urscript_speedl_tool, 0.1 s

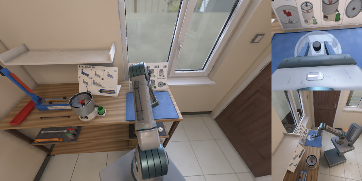R 123 731 706, -7 54 84, 100 0 9, 53. Base. Head -31 43. Camera 1587, 0 68 74, 100 0 0

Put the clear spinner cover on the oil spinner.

speedl(in_tool([0.000, 0.000, 0.000, 0.00, 0.00, 0.00]), a=5)
rq_move(223)
set_base([0.000, 0.000, 0.00])
set_head([0.00, 0.00])
